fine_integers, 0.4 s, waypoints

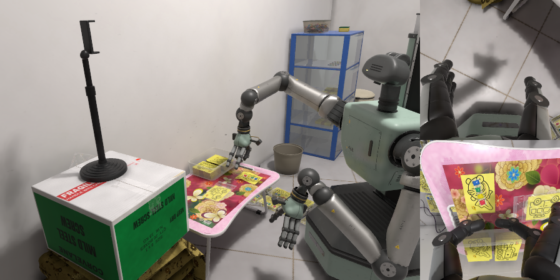R 496 -345 361, 2 2 -100, 69 72 3, 16, tips 0 -18 129, 23 102 129, 0 16 131, -23 102 129. L 458 58 254, 42 0 -91, 0 -100 0, 126, tips 0 76 145, 23 -74 147, 0 -74 147, -23 -74 147. Camera 845 992 1021, -13 -92 -37, -99 15 -3
49575,-34498,36110,11644,29032,501,1601,0,-1768,12896,2303,10239,12901,0,1603,13072,-2303,10234,12900,45784,5805,25430,-30665,2,-6788,12610,0,7575,14485,2303,-7408,14653,0,-7408,14653,-2303,-7408,14653

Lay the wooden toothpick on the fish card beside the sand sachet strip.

49585,-34510,39273,11624,28974,565,4426,0,-3302,13001,2303,10248,12891,0,3172,13074,-2303,10241,12892,45782,5812,25440,-30677,-2,-6827,12610,0,7575,14485,2303,-7408,14653,0,-7408,14653,-2303,-7407,14653
